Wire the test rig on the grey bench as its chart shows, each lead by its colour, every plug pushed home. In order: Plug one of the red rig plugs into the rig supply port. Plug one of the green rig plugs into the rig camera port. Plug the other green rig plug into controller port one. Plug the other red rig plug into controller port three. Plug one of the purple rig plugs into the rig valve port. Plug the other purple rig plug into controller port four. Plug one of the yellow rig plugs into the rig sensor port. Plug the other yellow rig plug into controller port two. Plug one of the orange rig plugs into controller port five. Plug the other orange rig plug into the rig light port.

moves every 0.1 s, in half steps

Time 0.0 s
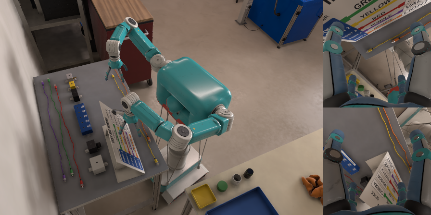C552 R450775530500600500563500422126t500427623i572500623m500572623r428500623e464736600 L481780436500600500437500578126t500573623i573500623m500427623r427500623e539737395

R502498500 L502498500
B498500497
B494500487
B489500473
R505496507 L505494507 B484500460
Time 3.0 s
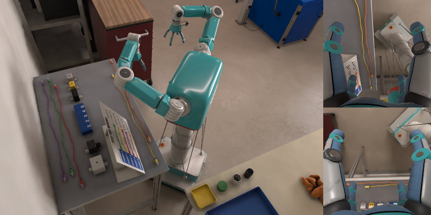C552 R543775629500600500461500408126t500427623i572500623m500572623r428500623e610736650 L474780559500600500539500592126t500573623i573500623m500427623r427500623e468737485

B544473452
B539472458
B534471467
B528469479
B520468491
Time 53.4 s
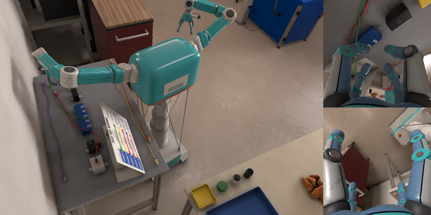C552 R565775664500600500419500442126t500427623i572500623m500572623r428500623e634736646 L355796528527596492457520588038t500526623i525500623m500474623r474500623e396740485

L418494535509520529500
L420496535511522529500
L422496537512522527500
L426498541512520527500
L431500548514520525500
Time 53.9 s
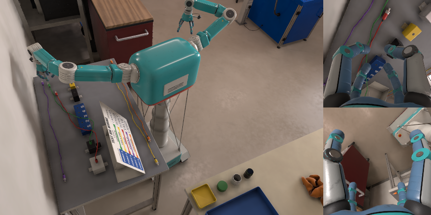C552 R565775664500600500419500442126t500427623i572500623m500572623r428500623e634736646 L333796538502600499472501596038t500526623i525500623m500474623r474500623e391742495

L437502552516520526500
L443504557516520526500
L448506563518522526500
L454510566518522524500e491510531
L464520563518520522500e496508522
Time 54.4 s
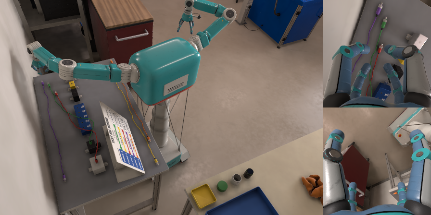C552 R565775664500600500419500442126t500427623i572500623m500572623r428500623e634736646 L318799555481597516494483598038t500526623i525500623m500474623r474500623e387746505

L471530556520520522500e497516508
L478544542522520522500
L483554531522520520500
L490564519522520518500
L495572514524520518500
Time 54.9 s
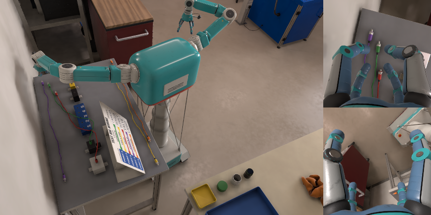C552 R565775664500600500419500442126t500427623i572500623m500572623r428500623e634736646 L313813566469587539517465592038t500526623i525500623m500474623r474500623e386752504

L500580504524520518500
L502582498525520516500
L502570496521516514500
L500550496515512509500
L502524498
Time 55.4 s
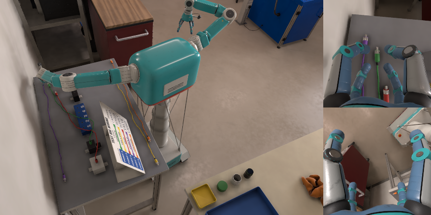C552 R565775664500600500419500442126t500427623i572500623m500572623r428500623e634736646 L313831566467575558535453581038t500526623i525500623m500474623r474500623e387764499

L502506498
hold
hold
L495518506500496500500
L493542511500494500500
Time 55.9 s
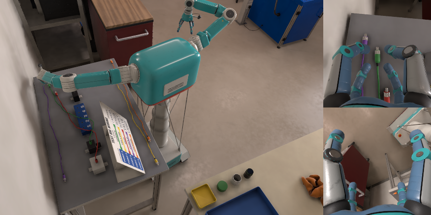C552 R565775664500600500419500442126t500427623i572500623m500572623r428500623e634736646 L312834567466574557533453581038t500526623i525500623m500474623r474500623e387766499

L493560515500492500500
L491564511500492502500
L495550506
L500532502
L500512500
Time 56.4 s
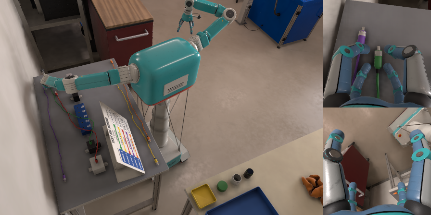C552 R565775664500600500419500442126t500427623i572500623m500572623r428500623e634736646 L311847569463574556531453583038t500526623i525500623m500474623r474500623e386776505

hold
hold
hold
L502506500500502498500t500495500i495500500m500505500r504500500
L502512500500504498500
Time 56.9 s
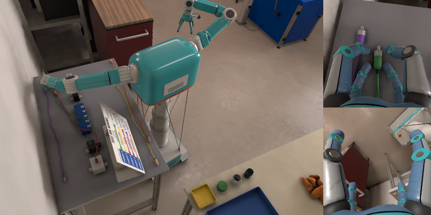C552 R565775664500600500419500442126t500427623i572500623m500572623r428500623e634736646 L311848569464574556531453582034t500523623i524500623m500476623r475500623e387777506

L502512500t500495500i495500500m500505500r504500500
L500504500500502500500t500495500i495500500m500505500r504500500
L502504500t500495500i495500500m500504500r504500500
Lt500495500i495500500m500504500r504500500
Lt500495500i495500500m500504500r504500501
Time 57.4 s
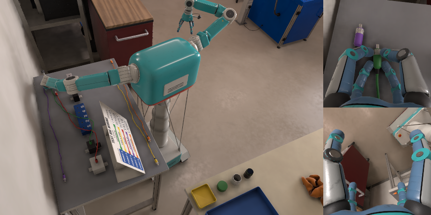C552 R565775664500600500419500442126t500427623i572500623m500572623r428500623e634736646 L311850569465575557532453582020t500516623i517500623m500482623r481500623e387780507

Lt500495500i495500500m500499500r498500501
Lt500495500i495500500
Lt500495500i495500500
Lt500495500i494500500
Lt500495500i494500500
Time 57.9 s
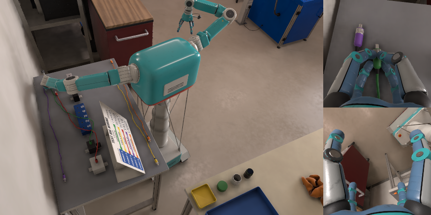C552 R565775664500600500419500442126t500427623i572500623m500572623r428500623e634736646 L311850569465574557532453582013t500508624i510500624m500482623r481500623e387780507

Lt500494500i494500500
Lt500498499i495500499r500500501
Lt500492495i489500493m500510496r510500496
Lt500494495i490500493m500509496r509500496
Lt500492496i489500494m500509497r509500496
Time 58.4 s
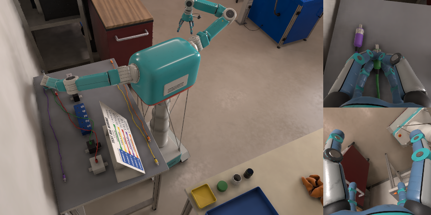C552 R565775664500600500419500442126t500427623i572500623m500572623r428500623e634736646 L311850569465574557532453582010t500506623i507500623m500483622r483500622e387780507

Lt500492496i488500494m500509497r509500496
L500494498t500491496i487500493m500511496r510500496
L500486498t500490495i486500492m500512495r512500495
L500474500t500490494i485500491m500513494r513500494
L500466500t500489494i484500491m500514493r514500494
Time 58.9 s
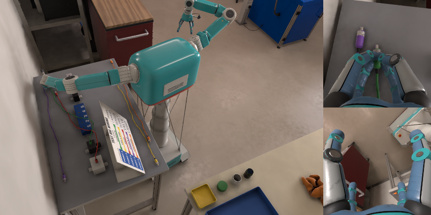C552 R565775664500600500419500442126t500427623i572500623m500572623r428500623e634736646 L311846569465574557532453582008t500505623i506500623m500484623r484500622e387778506

L500468498t500489493i483500489m500516492r515500493
L502476498t500488493i482500488m500517491r516500492
L500486500t500487492i481500487m500518490r517500491
Lt500487491i480500486m500519489r518500490
Lt500486491i479500485m500520489r519500489
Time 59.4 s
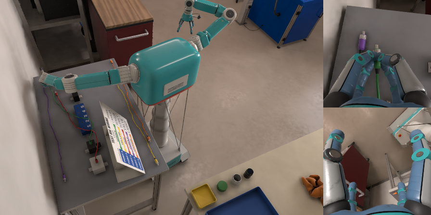C552 R565775664500600500419500442126t500427623i572500623m500572623r428500623e634736646 L311843569465575557532453582007t500504623i506500623m500484622r484500622e386774505

Lt500485490i478500484m500521488r520500488
L504494496t500485490i477500483m500522487r521500488
L513478487494500495500t500484489i476500482m500523486r522500487
L522460474489500493500t500483488i475500481m500524485r523500486
L536438461481498488500t500482488i474500480r524500485
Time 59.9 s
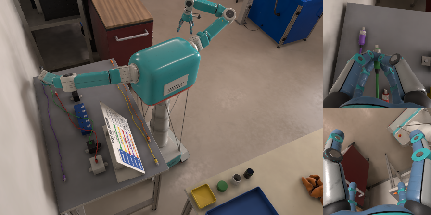C552 R565775664500600500419500442126t500427623i572500623m500572623r428500623e634736646 L314837565468579552530456585006t500504622i506500623m500485622r484500622e386769502

L545424450477498486500t500482487i473500478m500526483r525500484
L549418444475498484500t500481486i472500477m500527482r526500483
L550420442473498483500i471500476m500528481r527500482
L550420442473498483500t500480485i470500475m500528480r528500481
L550422442473498483500i469500473m500529479r529500480
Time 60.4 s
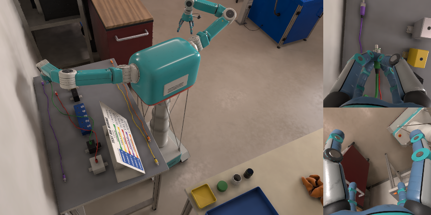C552 R565775664500600500419500442126t500427623i572500623m500572623r428500623e634736646 L328817550479593531522473594005t500503622i506500623m500485622r485500622e391749490

L554428441474498481500t500479484i468500472m500530478r530500479
L556434437474498481500t500478483i468500471m500531477r530500478
L561444431474498481500t500478482i467500470m500532476r531499477
L563454427474498481500t500477482i466500469m500533475r532499476
L565466426474498481500t500477481i465500467m500534473r532499475
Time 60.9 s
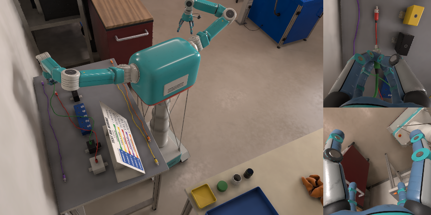C552 R565775664500600500419500442126t500427623i572500623m500572623r428500623e634736646 L344803532494600508517493598004t500502621i506500623m500485622r485500622e399740480

L569476424474498480500t500477480i465500465m500534472r533499473
L569484422476498480500t500476480i464500465m500535471r534499473
L569488422476498482500t500476479i463500463m500536470r534499472
L569488422476496482500t500475478i463500461m500537468r535499470e535488465
L569488422476496482500i462500460m500537467r536499469e535490465
